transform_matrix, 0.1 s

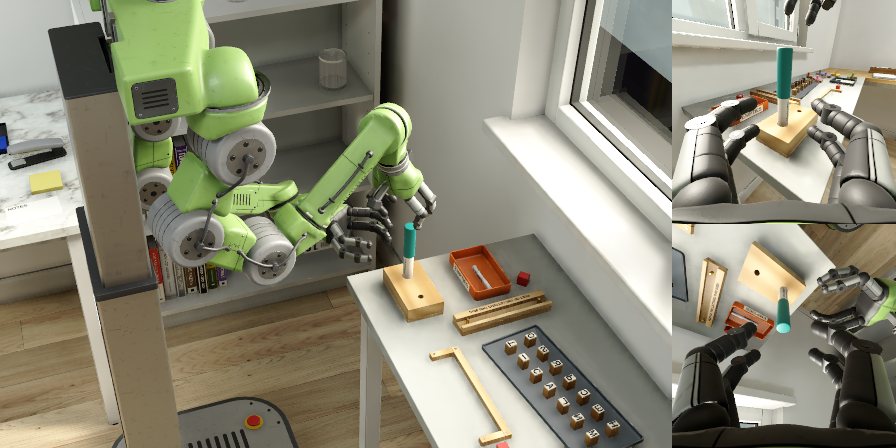R 438 -87 223, 27 21 -94, -61 79 0, 60, tips 18 -38 147, 18 38 147, -18 38 147, -18 -38 147. L 412 -7 93, 58 -81 -1, -81 -58 0, 60, tips 18 38 147, 18 -38 146, -18 -38 146, -18 37 147. Base. Camera -183 -1490 1382, 25 75 -61, 95 -33 -1
right matrix: -0.747 -0.607 0.271 0.438 -0.570 0.795 0.209 -0.087 -0.342 0.002 -0.940 0.223; gripper: 0.060; thumb: 0.018 -0.038 0.147; index: 0.018 0.038 0.147; middle: -0.018 0.038 0.147; ring: -0.018 -0.038 0.147
left matrix: 0.006 -0.815 0.580 0.412 -0.004 -0.580 -0.815 -0.007 1.000 0.003 -0.007 0.093; gripper: 0.060; thumb: 0.018 0.038 0.147; index: 0.018 -0.038 0.146; middle: -0.018 -0.038 0.146; ring: -0.018 0.037 0.147
base: 0.000 0.000 0.000

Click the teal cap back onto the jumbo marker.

done
